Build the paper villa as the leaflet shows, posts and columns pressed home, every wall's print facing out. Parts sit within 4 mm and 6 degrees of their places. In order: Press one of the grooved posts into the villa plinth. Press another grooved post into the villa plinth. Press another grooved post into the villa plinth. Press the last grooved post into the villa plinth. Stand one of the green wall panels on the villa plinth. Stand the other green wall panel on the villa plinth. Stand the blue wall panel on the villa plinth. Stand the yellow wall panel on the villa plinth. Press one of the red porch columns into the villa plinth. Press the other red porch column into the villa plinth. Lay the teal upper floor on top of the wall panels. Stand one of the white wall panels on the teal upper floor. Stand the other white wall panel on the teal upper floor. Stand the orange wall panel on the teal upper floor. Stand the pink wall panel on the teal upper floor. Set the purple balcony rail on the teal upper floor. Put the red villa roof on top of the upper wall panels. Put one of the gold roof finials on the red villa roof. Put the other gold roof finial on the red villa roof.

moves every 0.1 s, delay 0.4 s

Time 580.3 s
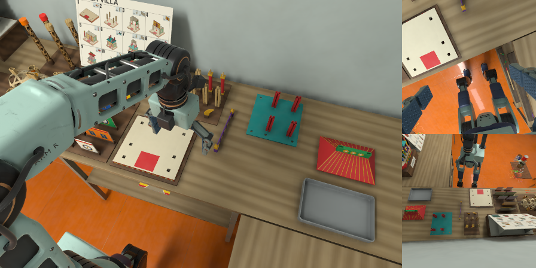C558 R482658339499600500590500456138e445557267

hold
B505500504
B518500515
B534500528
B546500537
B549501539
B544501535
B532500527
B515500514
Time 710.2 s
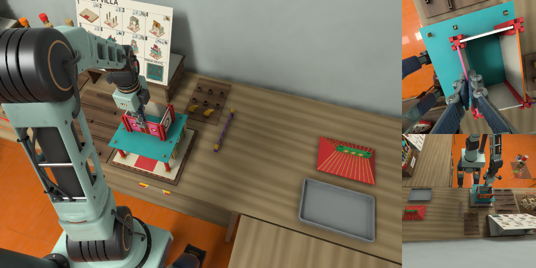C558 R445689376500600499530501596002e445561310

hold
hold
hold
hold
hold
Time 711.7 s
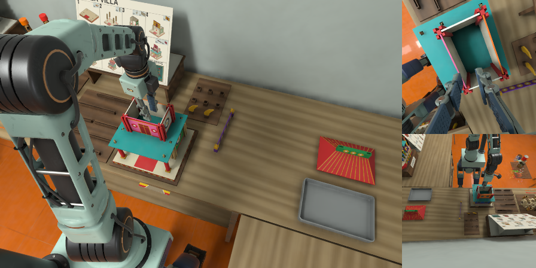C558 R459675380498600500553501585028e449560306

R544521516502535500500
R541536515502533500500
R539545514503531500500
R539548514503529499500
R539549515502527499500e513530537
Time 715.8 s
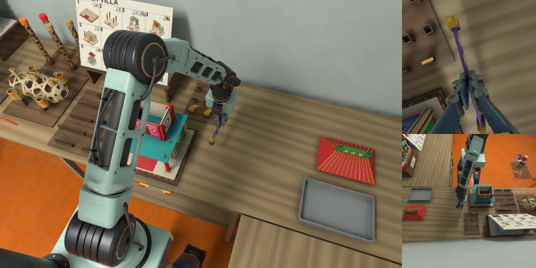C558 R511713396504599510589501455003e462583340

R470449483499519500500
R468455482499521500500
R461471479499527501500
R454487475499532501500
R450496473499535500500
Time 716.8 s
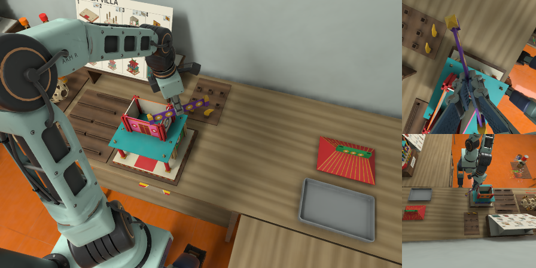C558 R471674376510599503525500403003e437559302

R467535482499515501500
R476538487500509501500e474508514
R487531493500504501500
R495520497
R499509499501501501500
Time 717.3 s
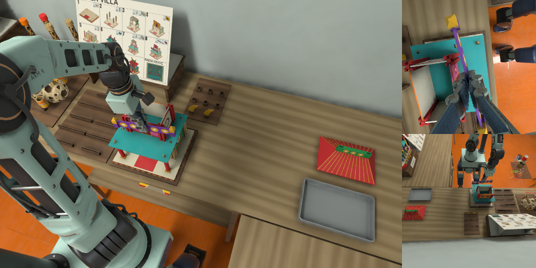C558 R445682363510599497475499403003e432558297

R500503500
R500500500500500500500
hold
hold
R500505501
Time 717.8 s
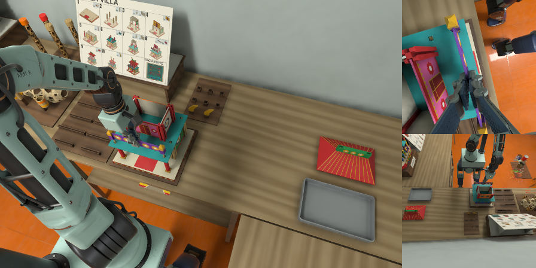C558 R440694360509600496469499405003e426561302

R499510501
R499511501
R500509500
R500508500
R500507500
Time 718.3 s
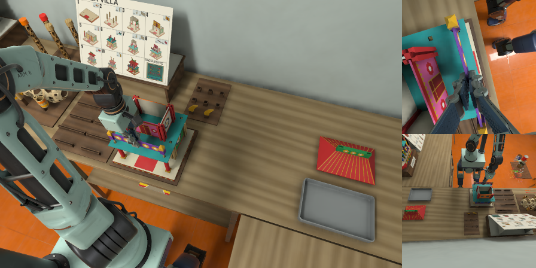C558 R440695360509599496469499405003e424562304

R500506500
R500505500
R500504500
R500503500
R500502500
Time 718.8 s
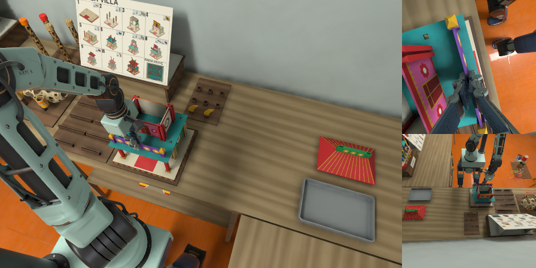C558 R440700360509599496469499405003e422564308

hold
hold
R500501500500500500526
hold
hold
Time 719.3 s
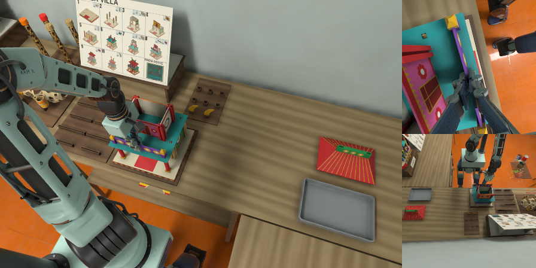C558 R440702360509600496469499405003e422564309

hold
hold
hold
R500494500
R500484500
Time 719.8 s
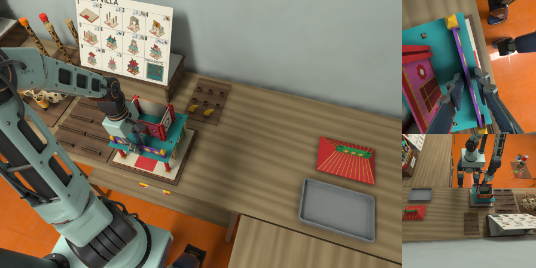C558 R440702360509600496469499405032e422564309

R501470500
R503455500
R511447501500500499500
R525447502500500498500
R540458503499500497500
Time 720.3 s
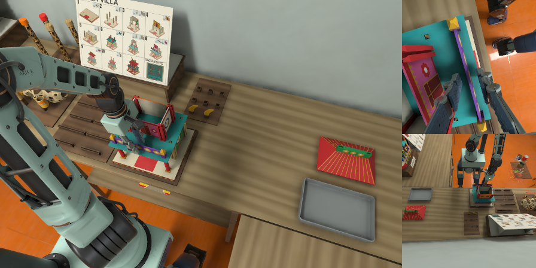C558 R440695360509600496469499405032e425562303

R552474504498500496500
R559490504497500494500
R562502505498500493500
R562508504498500493500
R563511504498500493500e481510534
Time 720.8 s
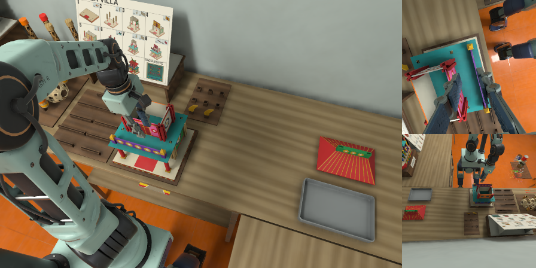C558 R456672361512599496470500405032e442556289

R562513505498500492500
R562513505498499492500
R563513504498499492500
R563513505499500491500
R562513505499500491500
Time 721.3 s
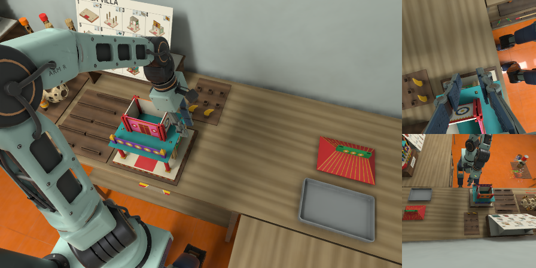C558 R490675362523597491469499405032e435560305

R562513505498499491500
R562513505498499491500
R563513505499499491500
R562513504499499491500
R563513504498499491500
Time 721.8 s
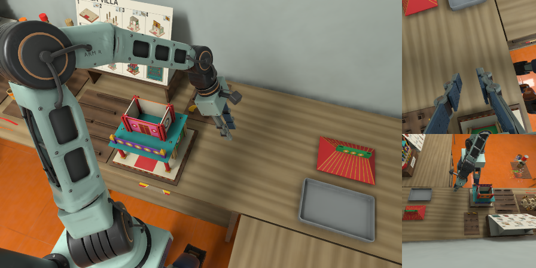C558 R524682363536592487470498405032e440570327

R562513505498499491500
R562513505499499491500
R562513505499500491500
R562514505499499492500
R562514505499499492500
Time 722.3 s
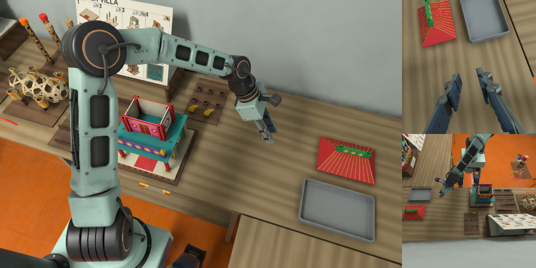C558 R557689364550585483470498405032e455584343

R563513504499499492500
R562514505499499493500
R562514505499499493500
R561514505500499493500
R561514505500499494500
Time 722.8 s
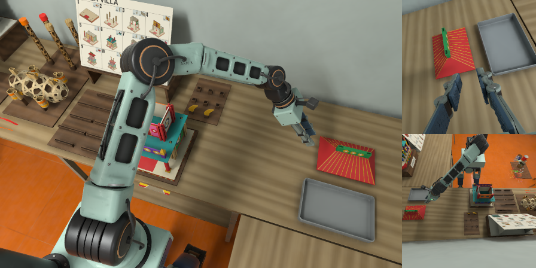C558 R591695365561576479470498405032e474604352

R557517504500499495500
R550522503500499496500
R534524503
R516523502501499498500
R504517502
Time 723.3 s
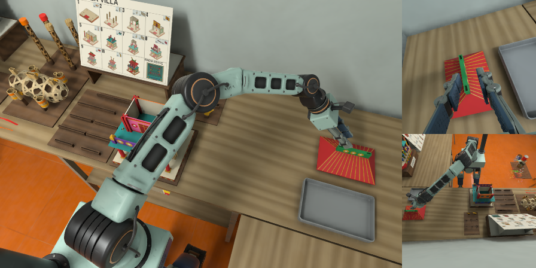C558 R624702366568569477470499405032e499628349

hold
hold
R500500500
hold
R500506500
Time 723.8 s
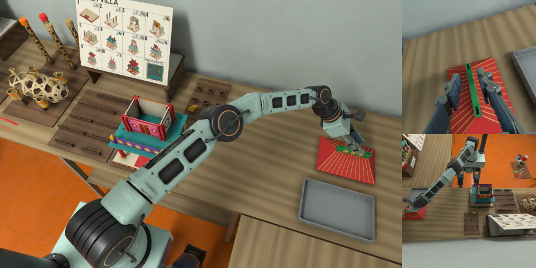C558 R633712367570567478470499405032e509642343

R500516500
R500522500
R500521500
R500513500
hold
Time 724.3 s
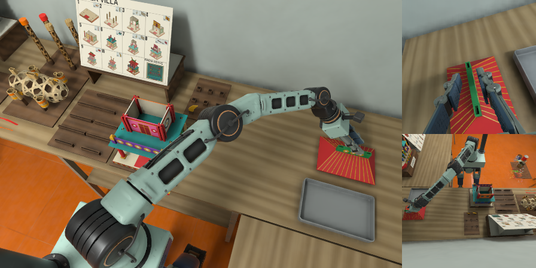C558 R633715367570567478470500404032e509644343

hold
hold
hold
R500500500500500500468
hold
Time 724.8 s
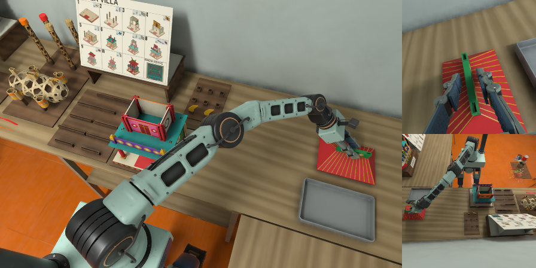C558 R633721367571567478470500404032e510649342

hold
hold
hold
hold
R500495500
R501485500
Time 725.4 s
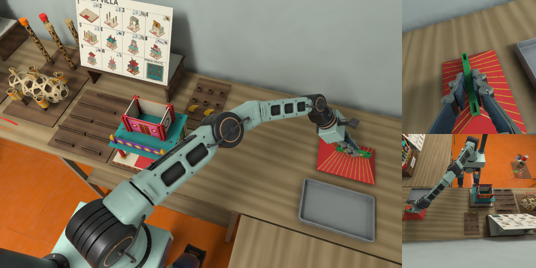C558 R633721367571567478470500404012e510649342

R500468501
R499453500
R490446501
R474452501
R458461503
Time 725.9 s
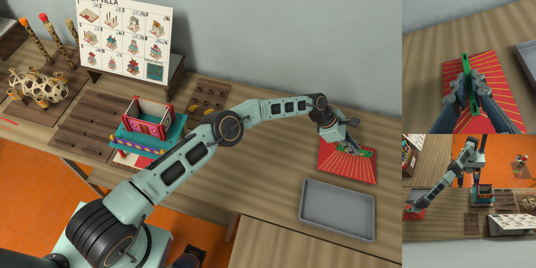C558 R633716367571567478471500404011e509643343

R446471504
R441478504
R440480504
R441480504
R441480504
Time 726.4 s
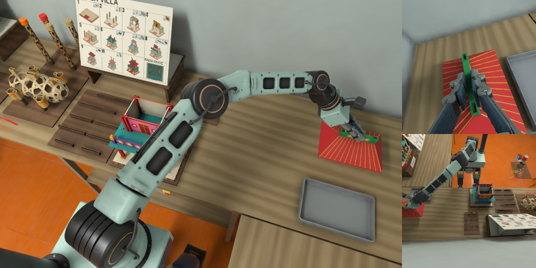C558 R620692368571567479471501404011e490617351

R441479504
R440479504
R440479504
R441479504
R441479504
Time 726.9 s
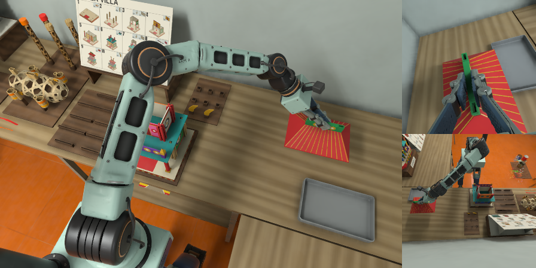C558 R588681372571567479471500404011e460600354

R441479504
R441479504
R440479505
R440478505
R441478505
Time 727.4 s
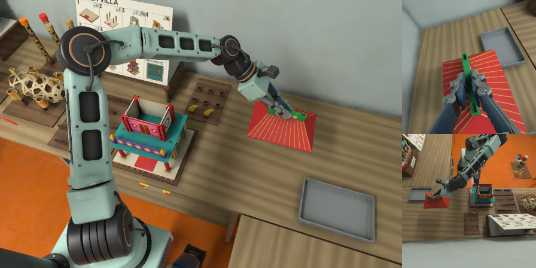C558 R555670375571568479471500404011e432590347

R441479504
R441479504
R440479505
R441479505
R440482505
